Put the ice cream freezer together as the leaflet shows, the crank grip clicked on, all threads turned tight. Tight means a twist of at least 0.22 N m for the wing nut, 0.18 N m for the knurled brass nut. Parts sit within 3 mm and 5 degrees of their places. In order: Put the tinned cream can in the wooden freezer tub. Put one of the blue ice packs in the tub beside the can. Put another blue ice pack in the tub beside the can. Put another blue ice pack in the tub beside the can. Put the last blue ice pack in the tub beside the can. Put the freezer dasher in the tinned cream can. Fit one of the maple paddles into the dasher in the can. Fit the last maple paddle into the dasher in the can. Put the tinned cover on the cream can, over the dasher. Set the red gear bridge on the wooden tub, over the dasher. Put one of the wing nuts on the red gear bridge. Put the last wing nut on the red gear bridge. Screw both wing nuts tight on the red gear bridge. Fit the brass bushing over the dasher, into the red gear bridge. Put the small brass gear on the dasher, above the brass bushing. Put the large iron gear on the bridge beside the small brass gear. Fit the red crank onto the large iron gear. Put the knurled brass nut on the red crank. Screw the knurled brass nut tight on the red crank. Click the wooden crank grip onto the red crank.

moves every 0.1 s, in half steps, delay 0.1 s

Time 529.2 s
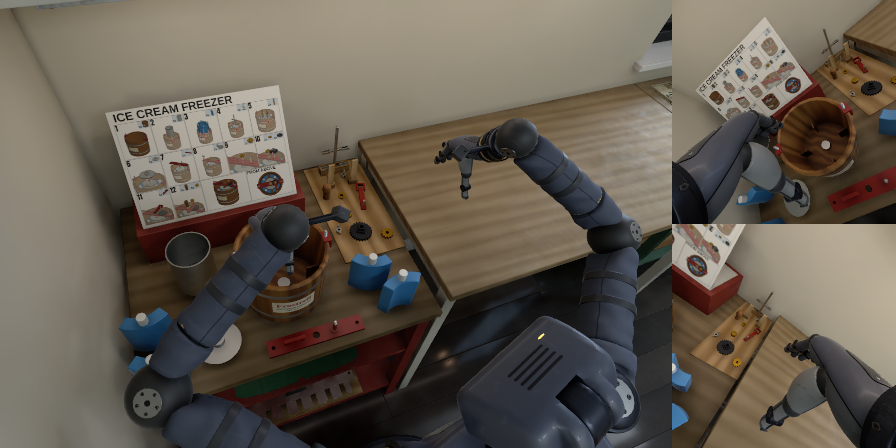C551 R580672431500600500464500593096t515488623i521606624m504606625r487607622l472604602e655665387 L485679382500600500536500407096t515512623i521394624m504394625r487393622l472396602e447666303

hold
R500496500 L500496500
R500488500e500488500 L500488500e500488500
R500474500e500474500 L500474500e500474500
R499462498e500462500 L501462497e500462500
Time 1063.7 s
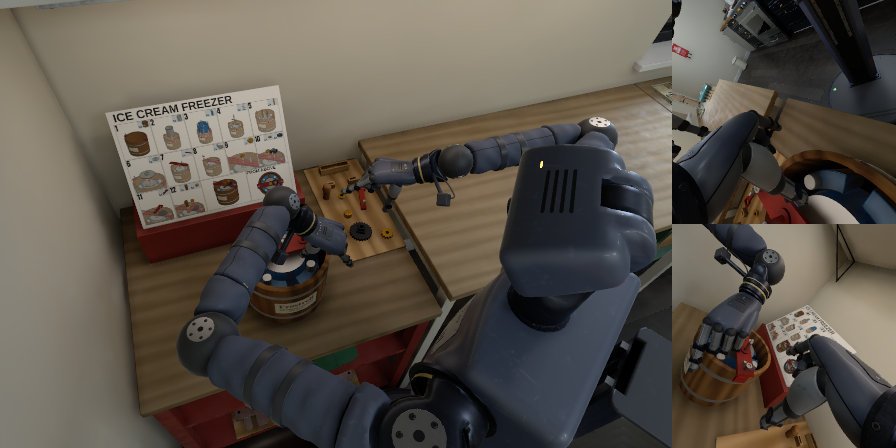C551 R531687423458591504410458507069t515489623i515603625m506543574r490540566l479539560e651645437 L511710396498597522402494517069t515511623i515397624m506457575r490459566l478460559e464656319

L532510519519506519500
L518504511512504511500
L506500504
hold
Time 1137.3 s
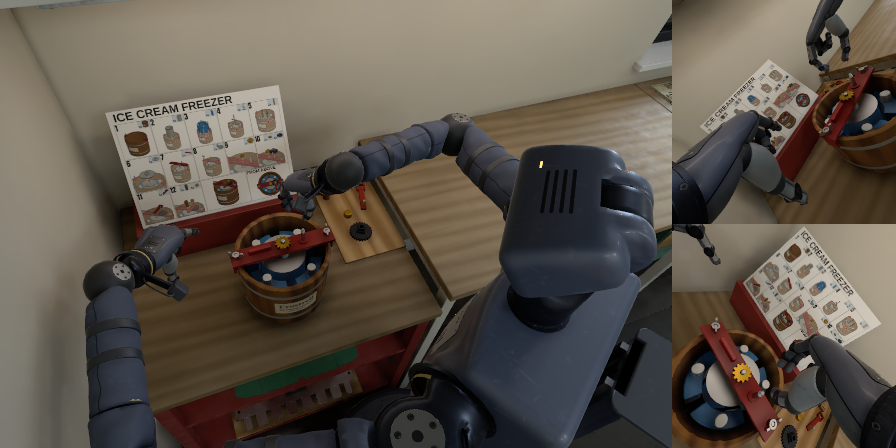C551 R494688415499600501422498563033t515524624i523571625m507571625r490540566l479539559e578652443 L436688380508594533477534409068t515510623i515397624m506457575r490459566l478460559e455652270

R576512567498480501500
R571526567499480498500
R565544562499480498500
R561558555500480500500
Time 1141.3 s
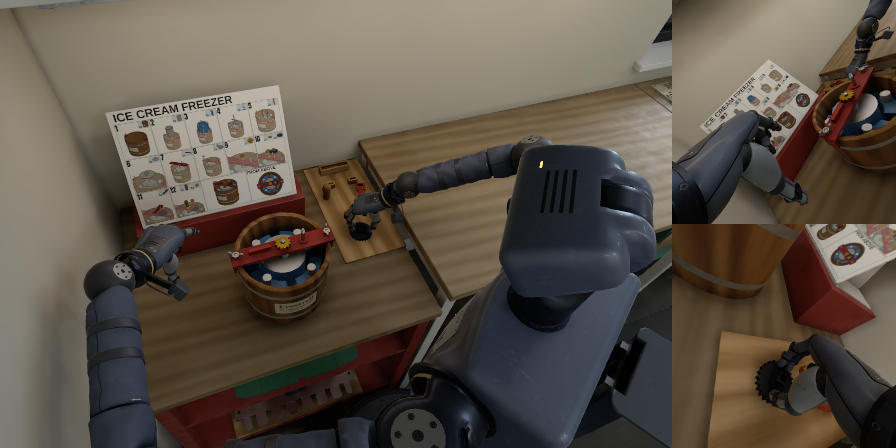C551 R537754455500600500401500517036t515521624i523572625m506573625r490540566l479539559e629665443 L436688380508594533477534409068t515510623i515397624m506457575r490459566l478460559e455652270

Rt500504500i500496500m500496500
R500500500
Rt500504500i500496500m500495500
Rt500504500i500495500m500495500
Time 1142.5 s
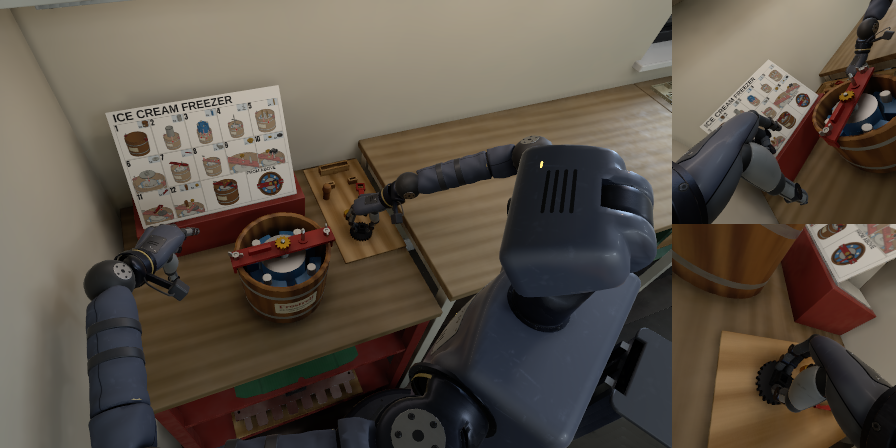C551 R537754455500600500401500517020t515529624i523564625m506564625r491540563l479539557e629665443 L436688380508594533477534409068t515510623i515397624m506457575r490459566l478460559e455652270

Rl500500498
Rr500500497l500500498
Rr500500497l500500498
hold
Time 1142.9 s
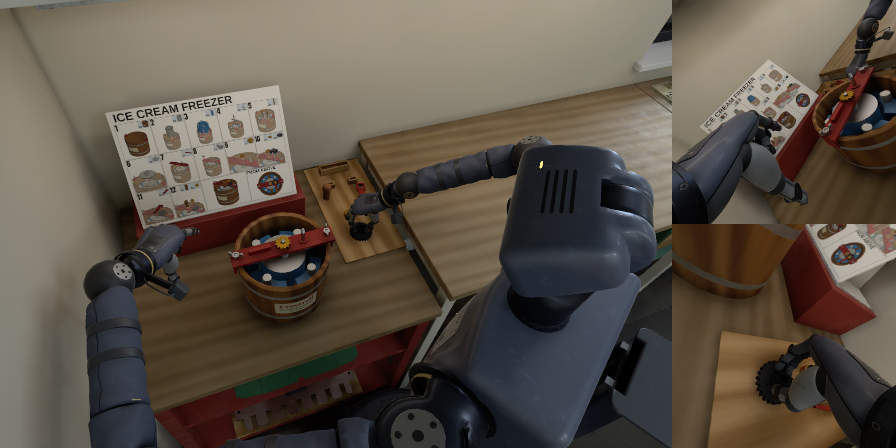C551 R537754455500600500401500517020t515530624i524564625m506565625r491540560l479540554e629665443 L436688380508594533477534409068t515510623i515397624m506457575r490459566l478460559e455652270

Rr499501498l500501498
hold
hold
Ri497482493r500501499l500501499
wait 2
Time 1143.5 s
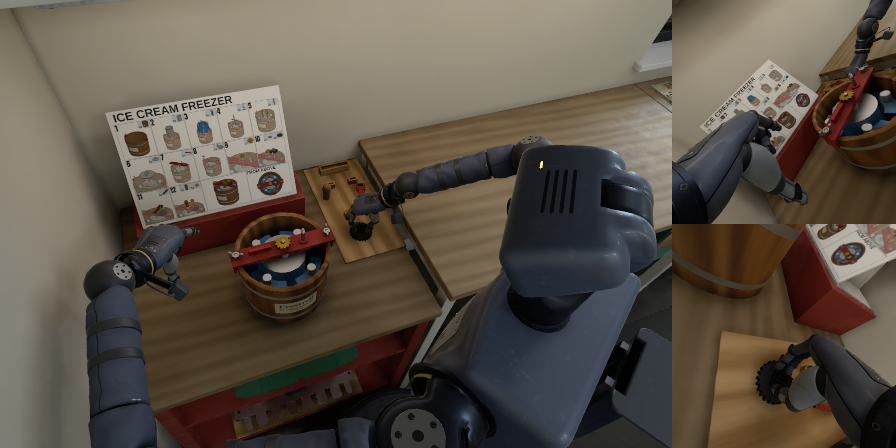C551 R537754455500600500401500517020t515530624i523564625m506565625r490541557l478541552e629665443 L436688380508594533477534409068t515510623i515397624m506457575r490459566l478460559e455652270

Rr500501499
hold
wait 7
R500480500
R497458499
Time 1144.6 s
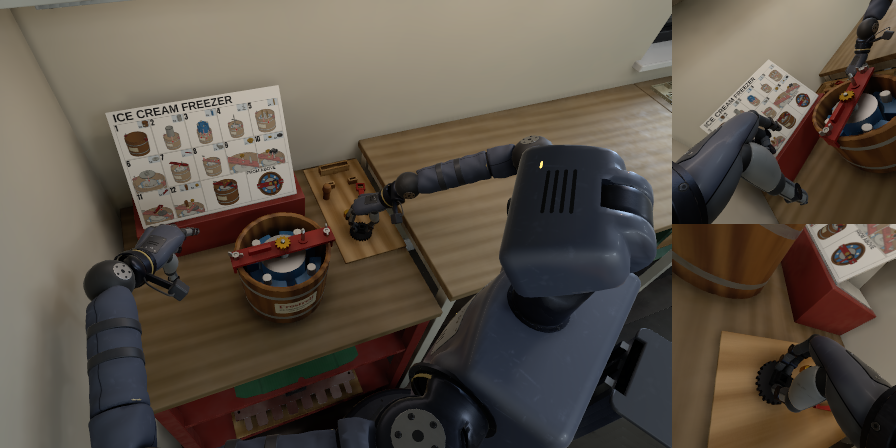C551 R537753455501600500401501517013t516534623i523561624m506563625r490542556l478542551e629664444 L436688380508594533477534409068t515510623i515397624m506457575r490459566l478460559e455652270

R482442491499496503500t503529487i498485495m499484493r500501500
R464430481499490503500
R449418473500484500500
R441414469500482500500i499484494m500482492
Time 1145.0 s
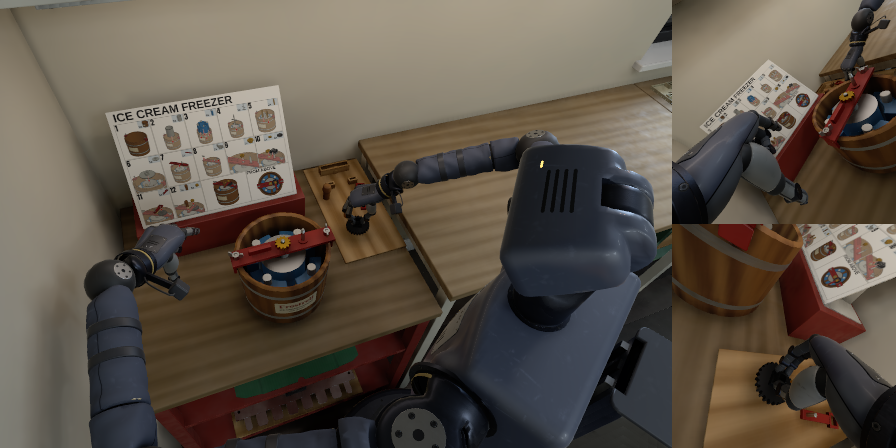C551 R531739452500600500401500510012t515536622i522561625m505564626r490543556l478542551e628660445 L436688380508594533477534409068t515510623i515397624m506457575r490459566l478460559e455652270

R439412468500482500500
R439412468500482500500
R440412467500480500500e451478512
R440414465500480500500e449476511
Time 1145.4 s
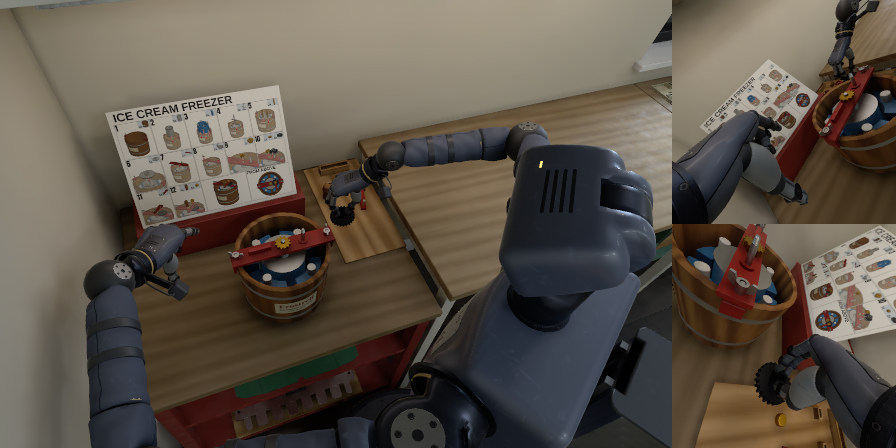C551 R519723446500600500400500498012t515535623i524560625m506563626r490543556l478542551e622658447 L436688380508594533477534409068t515510623i515397624m506457575r490459566l478460559e455652270

R441414463500482500500e448476509
R444414458500482500500
R450416451500482500500
R454418444501480502500
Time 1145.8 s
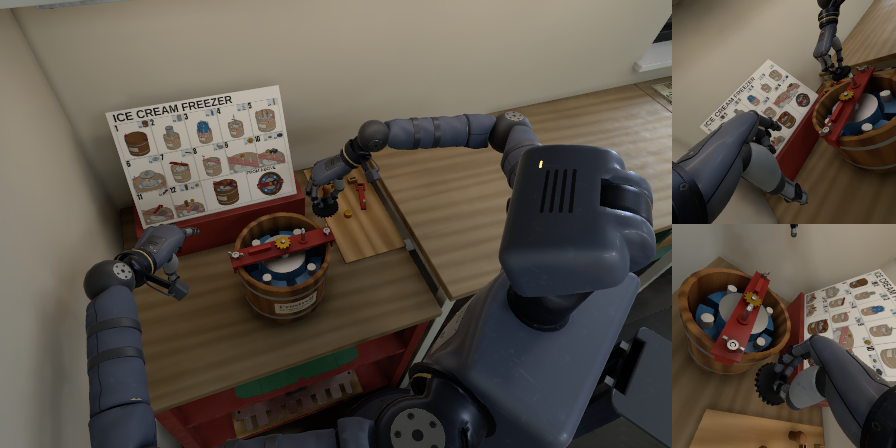C551 R505702436500600500402500482009t515537622i524558624m506563626r490543556l478542551e608652449 L436688380508594533477534409068t515510623i515397624m506457575r490459566l478460559e455652270

R461424433500480500500t505529487i497485494m499480490
R468428424500482500500i497490496m499478489
R473430419500482500500e453470497
R475436420498482501500e449470494
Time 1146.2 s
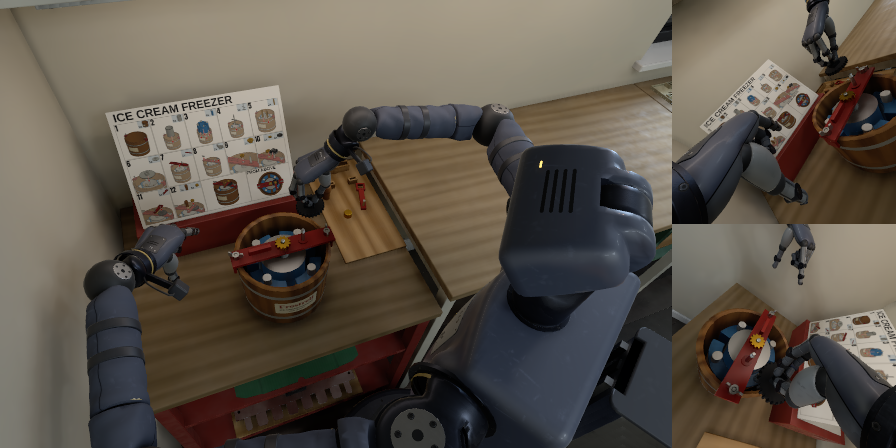C551 R498687420500600500405500468002t518540622i523554623m501561625r490543556l478542551e597646449 L436688380508594533477534409068t515510623i515397624m506457575r490459566l478460559e455652270

R483460436498486501500t500525488i498488496e465480495
R490484459500492500500
R496496482500496500500t496522489i498486494m505481490
R499496496
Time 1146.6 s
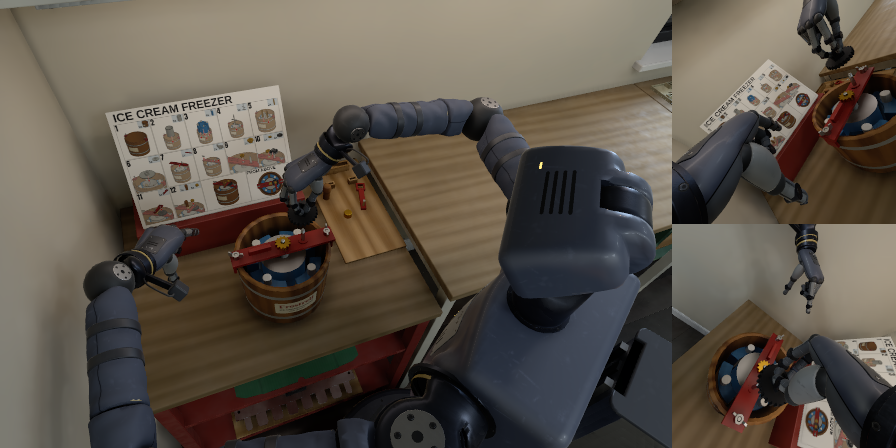C551 R495682411500600500408500462000t521542622i523555625m500559625r490543556l478542551e591644448 L435688380508594533477534409068t515510623i515397624m506457575r490459566l478460559e455652270

Rt494522488
Rt495525487i498490495m498480489
Rt498527487i499494497m496477488
Rt501528486i500500501m496476486
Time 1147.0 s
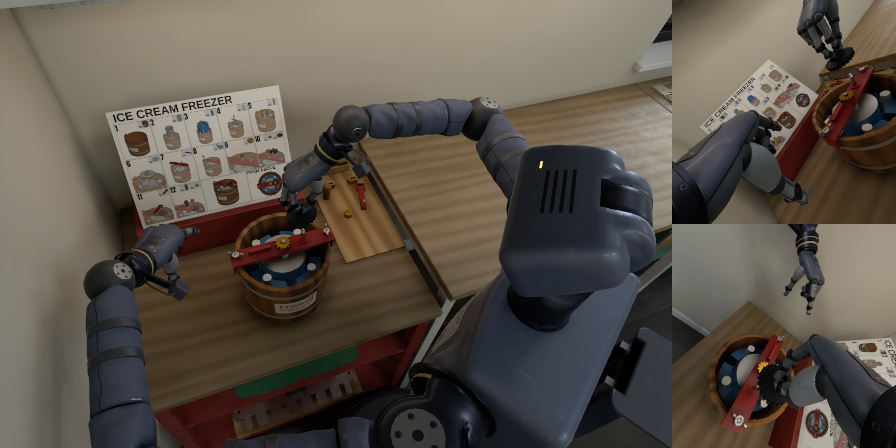C551 R495682411500600499408500462002t515539622i521546621m506564627r490543556l478542551e591644448 L436688380508594533477534409068t515510623i515397624m506457575r490459566l478460559e455652270

Rt501528487m501473485
Rt500526487i500498500m502472484
Rm497472485
hold
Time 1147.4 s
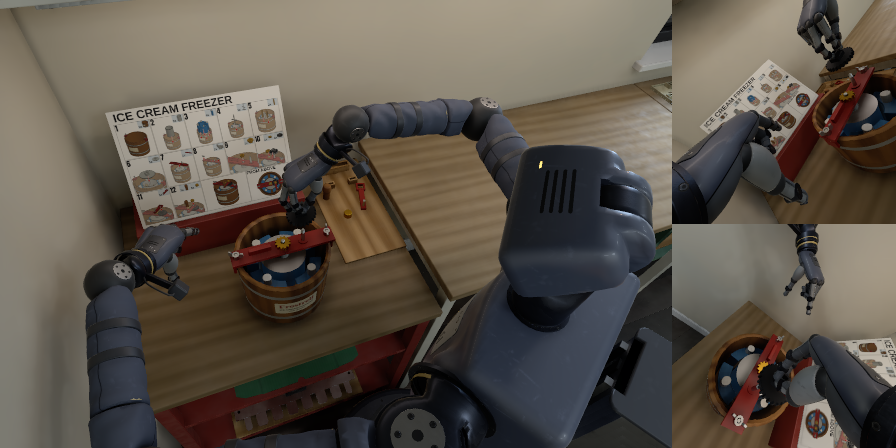C551 R495682411500600499408500462001t515540622i522547622m507565627r490543556l478542551e591644448 L436688380508594533477534409068t515510623i515397624m506457575r490459566l478460559e455652270

Ri499500500m497471485
hold
hold
Rt501527487m498471484
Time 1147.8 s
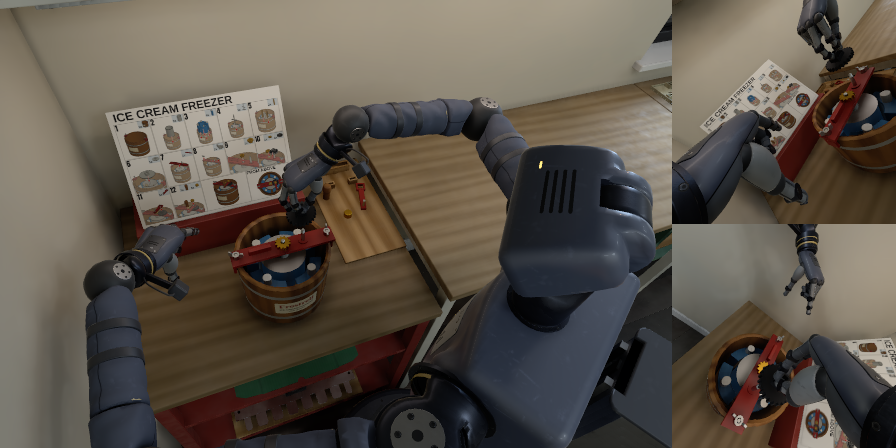C551 R495682411500600499408500462001t515540622i522548622m506565628r490543556l478542551e591644448 L436688380508594533477534409068t515510623i515397624m506457575r490459566l478460559e455652270

hold
hold
Ri501500500m498470483
hold
hold
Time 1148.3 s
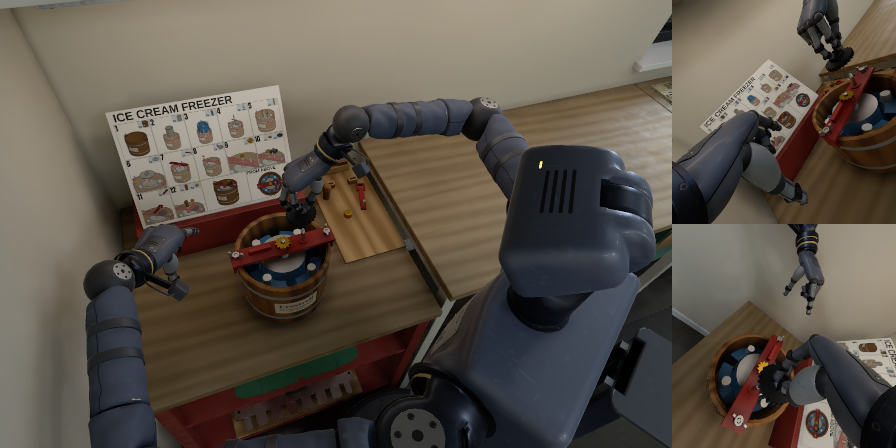C551 R495682411500600499408500462001t515540623i522548622m507565628r490543556l478542551e591644448 L436688380508594533477534409068t515510623i515397624m506457575r490459566l478460559e455652270

hold
Ri500501500m498470482
hold
hold
R501516496500504500500
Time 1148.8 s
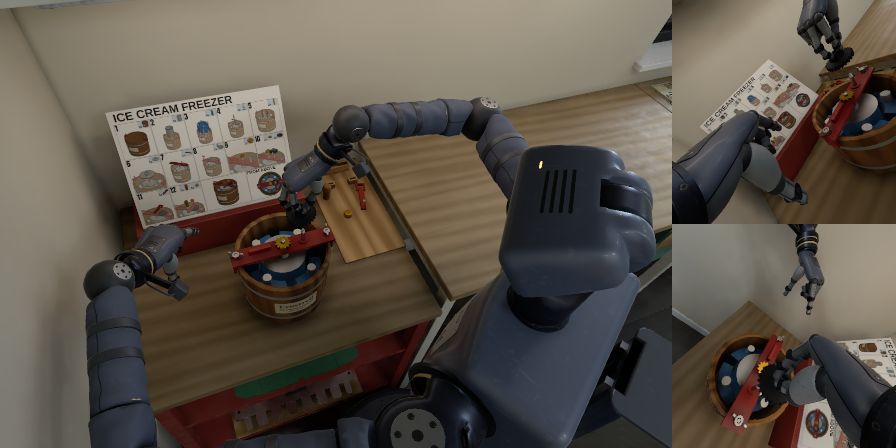C551 R495682411500600499408500462001t515540623i523549622m505565627r490543556l478542551e591644448 L436688380508594533477534409068t515510623i515397624m506457575r490459566l478460559e455652270

R501534491500508500500
R502548493
R502550499
R500540500m500470482
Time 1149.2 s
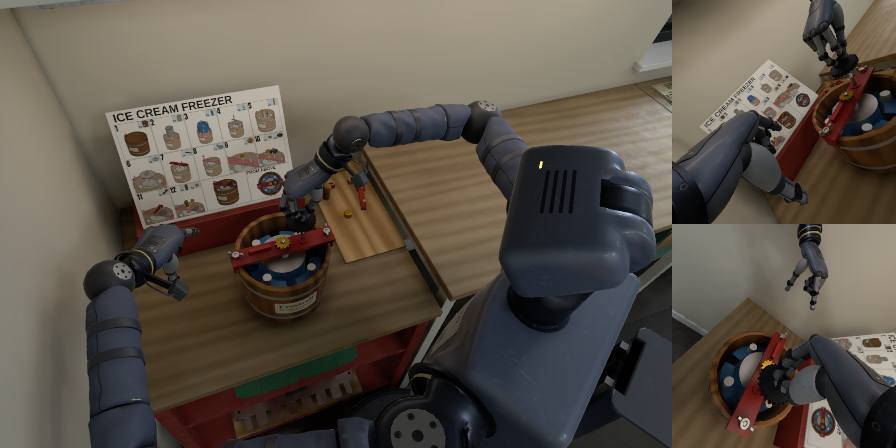C551 R495688410500600499406500465001t516541623i523549622m505564627r490543556l478542551e591646448 L436688380508594533477534409068t515510623i515397624m506457575r490459566l478460559e455652270

R500524500
R502518499
R502524499
Rt499525487i499500500m500472483
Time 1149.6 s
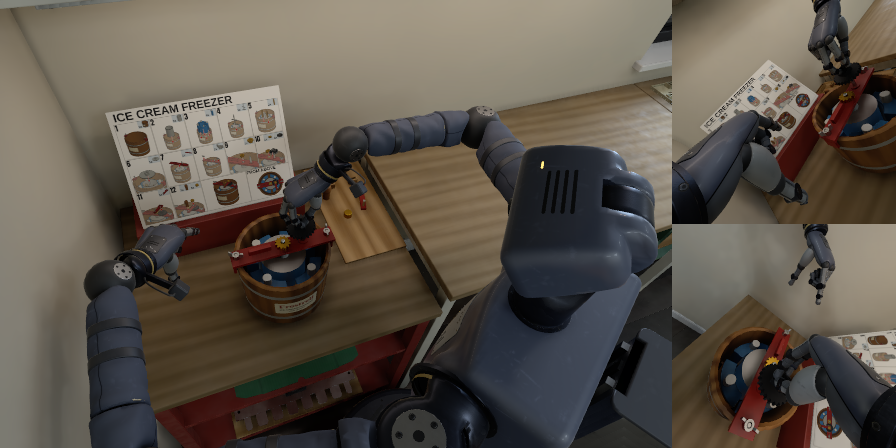C551 R495693410499600499406499465001t516541622i523550623m505564627r490543556l478542551e592649447 L436688380508594533477534409068t515510623i515397624m506457575r490459566l478460559e455652270

R503524501t503527486i498491496m500477489
hold
hold
hold
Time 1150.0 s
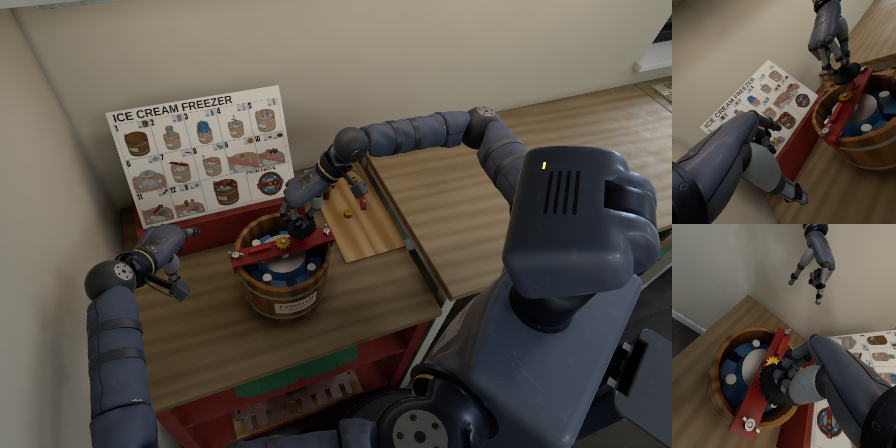C551 R495693409499600499406499465000t518545621i524550623m499563626r490543556l478542551e592650447 L436688380508594533477534409068t515510623i515397624m506457575r490459566l478460559e455652270

hold
hold
Ri496489495m506479490
R497500503
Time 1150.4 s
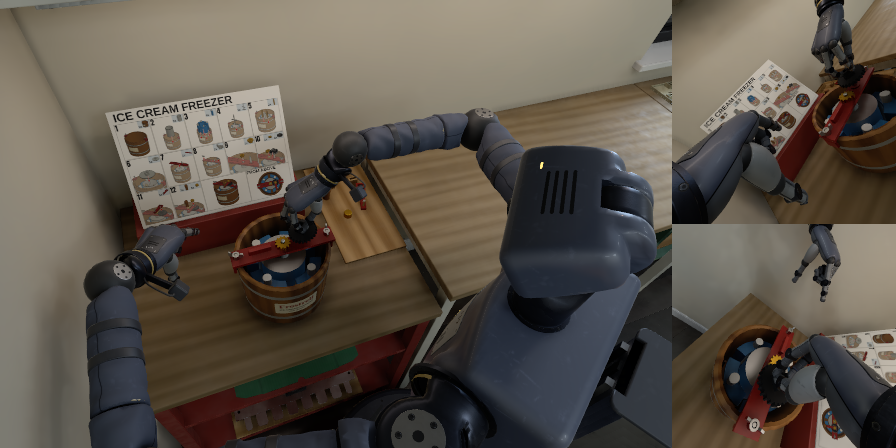C551 R495696409500600499406500465000t519544621i525552624m499562626r490543556l478542551e592650447 L436688380508594533477534409068t515510623i515397624m506457575r490459566l478460559e455652270

R497492503
R497480505i496488494
R499468503
R498462501
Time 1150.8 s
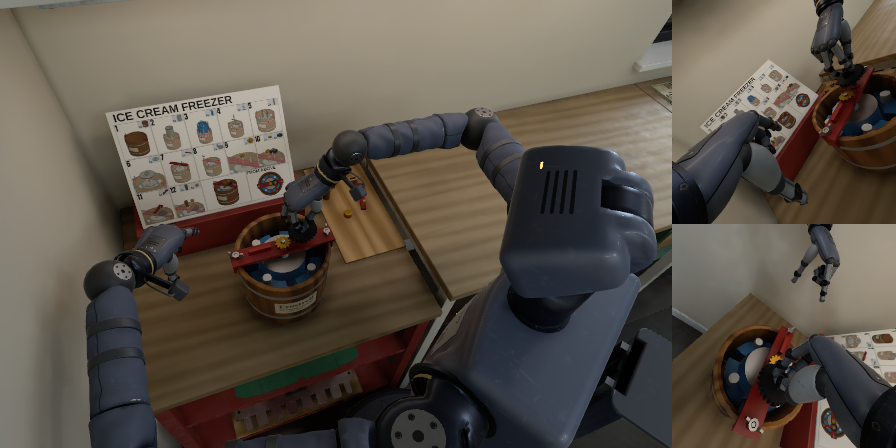C551 R495695409500600499406500465000t519544621i525552624m499561627r490543556l478542551e592650447 L436688380508594533477534409068t515510623i515397624m506457575r490459566l478460559e455652270

R500464500
R502468499
R502478499
hold
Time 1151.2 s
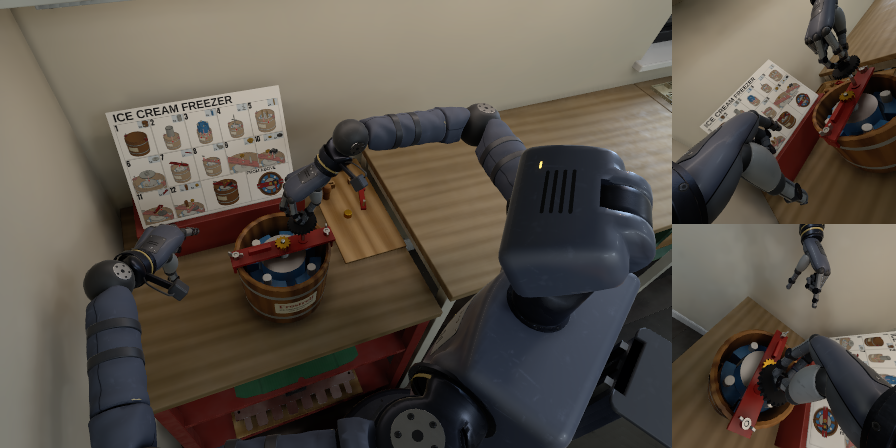C551 R495687410500600499406500465000t519544621i525552624m499562627r490543556l478542551e591647448 L436688380508594533477534409068t515510623i515397624m506457575r490459566l478460559e455652270

hold
hold
hold
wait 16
R498516501500496500500e500502500
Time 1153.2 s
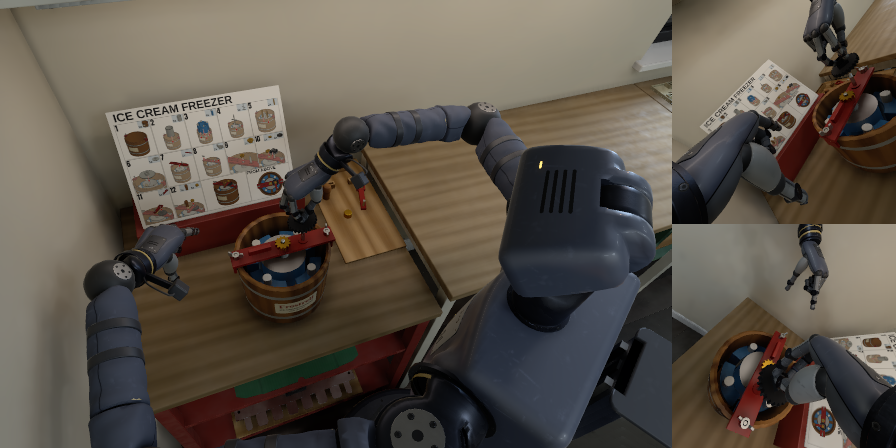C551 R495687410500600499406500465000t519544621i525552624m499562627r490543556l478542551e591647448 L436688380508594533477534409068t515510623i515397624m506457575r490459566l478460559e455652270

R499532503500492500500e502512499
R499534503e502514499
R499524503
R502518499
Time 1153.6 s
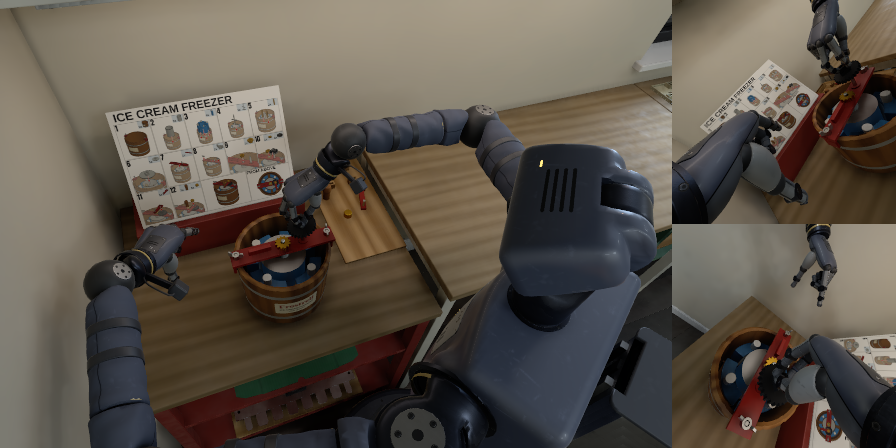C551 R495693410500600499408500462000t519544621i525552624m499562627r490543556l478542551e591649447 L435688380508594533477534409068t515510623i515397624m506457575r490459566l478460559e455652270

R502520499
hold
R503520501
hold
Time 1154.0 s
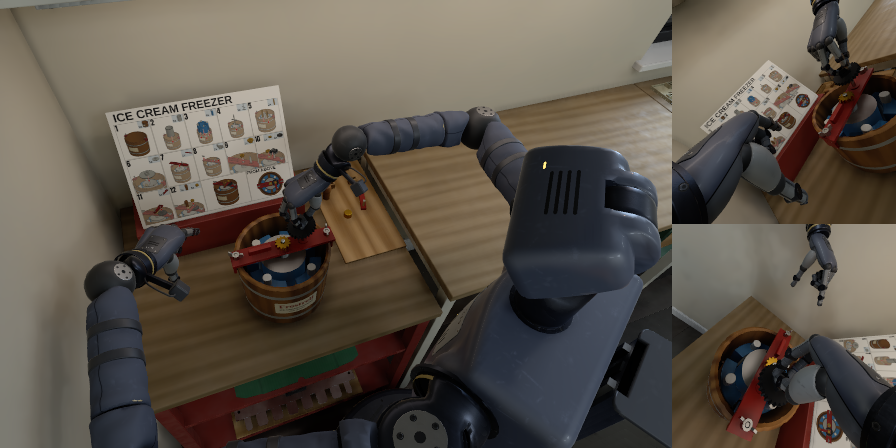C551 R494693410499600499408499462000t519545621i525552624m499562627r490543556l478542551e591649447 L436688380508594533477534409068t515510623i515397624m506457575r490459566l478460559e455652270

hold
R503520501501500497500
hold
hold
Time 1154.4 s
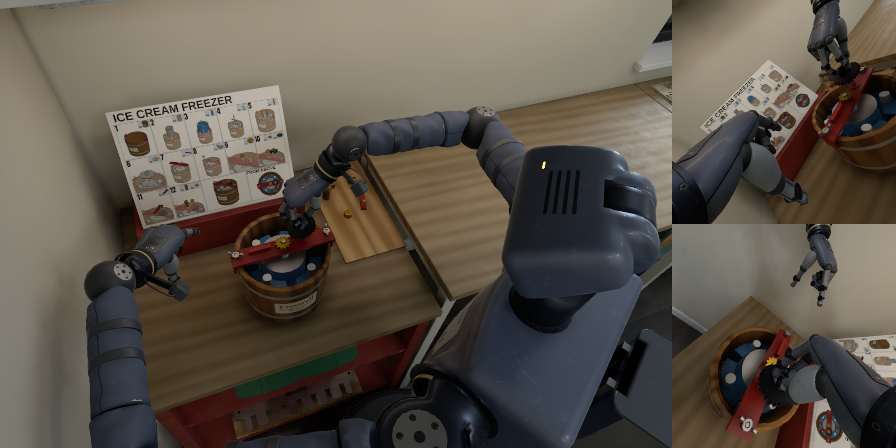C551 R494693410498600500408499462000t519545621i525552624m499562627r490543556l478542551e591649447 L436688380508594533477534409068t515510623i515397624m506457575r490459566l478460559e455652270

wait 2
R501508502
R501498502
R501496502
hold
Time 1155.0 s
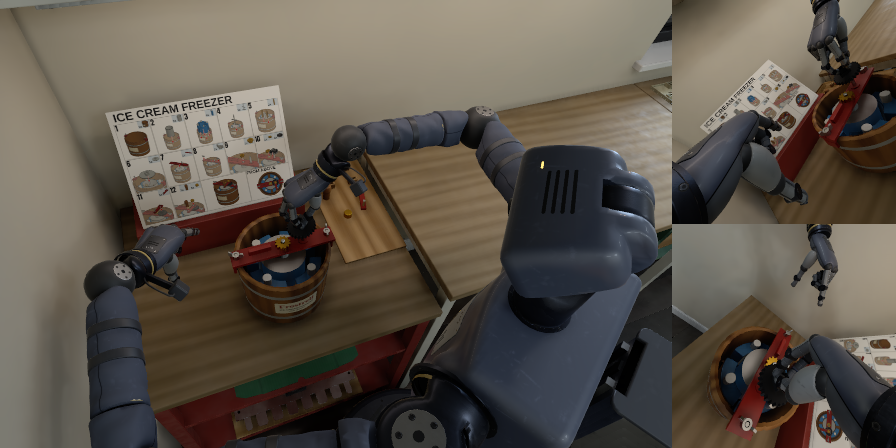C551 R494693410500600500408500462000t519544621i525552624m499562627r490543556l478542551e591649447 L436688380508594533477534409068t515510623i515397624m506457575r490459566l478460559e455652270

hold
R502496499
hold
hold
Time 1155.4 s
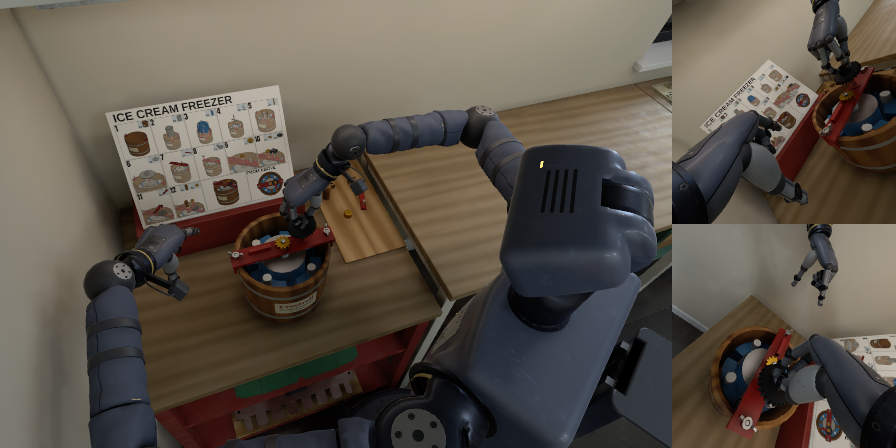C551 R495693410500600500408500462000t519544621i525552624m499562627r490543556l478542551e591649447 L436688380508594533477534409068t515510623i515397624m506457575r490459566l478460559e455652270

hold
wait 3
R500504500
R501510502
R501514502
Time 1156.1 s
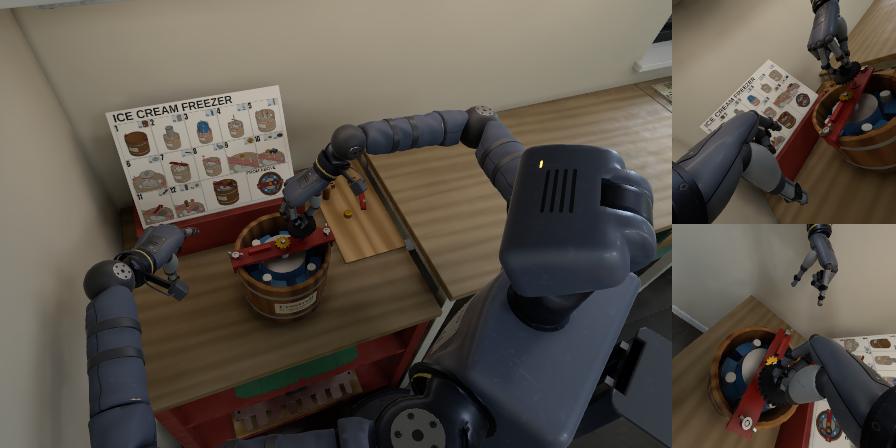C551 R494693410500600500408500462000t519544621i525552624m499562627r490543556l478542551e591649447 L436688380508594533477534409068t515510623i515397624m506457575r490459566l478460559e455652270

R503520501
hold
R501520504
hold
